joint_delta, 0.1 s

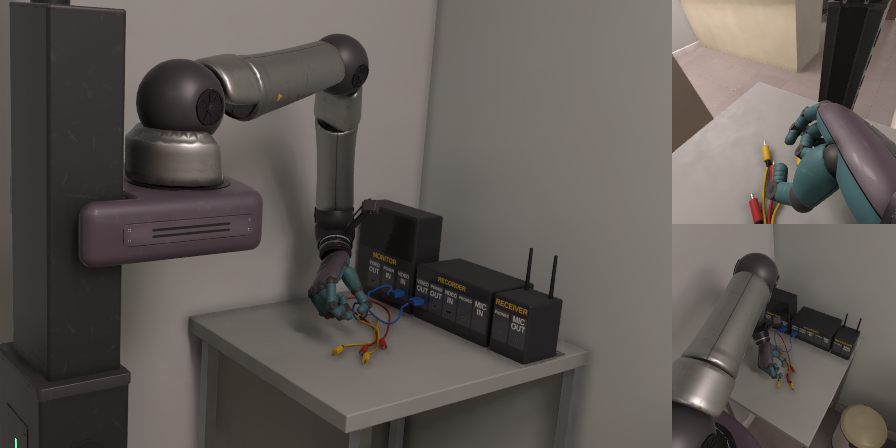R joints -16 81 19 70 139 -86 50, 455 72 60, 18 -63 -76, -96 -28 0, 14, tips 17 27 106, 17 68 108, 6 44 75, -10 41 66, -21 39 60. Torso joints 830. Base. Camera -483 -1042 556, 60 77 -22, 79 -60 7

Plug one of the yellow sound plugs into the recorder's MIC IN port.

R539521510462557483537500t500500500i500500500m500500500l500500500
